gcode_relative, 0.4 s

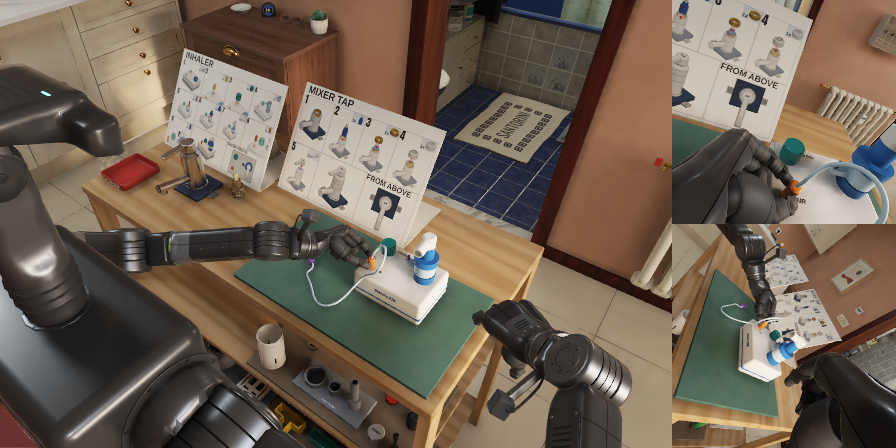R 433 -359 202, 34 11 -93, 40 88 25, 56, tips 15 -1 125, 16 95 126, 7 43 74, -10 40 66, -21 39 60. L 548 -34 100, 26 -80 -55, -94 -34 4, 1, tips 13 -36 124, 18 -59 125, 6 -45 63, -10 -43 56, -22 -41 51. Base. Camera -95 -452 883, 59 46 -66, 61 -79 -1

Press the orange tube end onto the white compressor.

T1 G91 G1 X24.5 Y35.5 Z6.5 A-2.8 B0.2 C4.1 S36.8
T1 M100 (thumb) 0.0 13.9 0.2
T1 M100 (index) -0.8 -11.7 0.1
T2 G91 G1 X-0.8 Y-0.1 Z-2.2 A0.0 B0.0 C0.0 S3.1
T2 M100 (thumb) -3.9 21.5 7.3
T2 M100 (index) -4.4 -22.1 8.1
